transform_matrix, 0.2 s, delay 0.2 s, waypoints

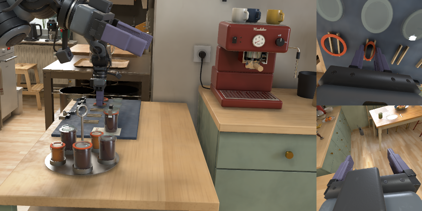R 526 -291 1227, 93 -9 -36, -10 -100 1, 94. L 309 700 829, -1 -1 -100, 0 -100 1, 29. Base. Camera 544 -961 1302, 3 96 -28, 100 -1 4
right matrix: 0.358 -0.098 0.928 0.526 -0.030 -0.995 -0.093 -0.291 0.933 0.005 -0.360 1.227; gripper: 0.094
left matrix: 1.000 0.004 -0.006 0.309 0.004 -1.000 -0.006 0.700 -0.006 0.006 -1.000 0.829; gripper: 0.029
base: 0.000 0.000 0.000

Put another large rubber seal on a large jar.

right matrix: 0.372 -0.098 0.923 0.526 -0.032 -0.995 -0.093 -0.291 0.928 0.005 -0.373 1.227
left matrix: 1.000 0.004 -0.009 0.308 0.004 -1.000 -0.007 0.690 -0.009 0.007 -1.000 0.849; gripper: 0.026
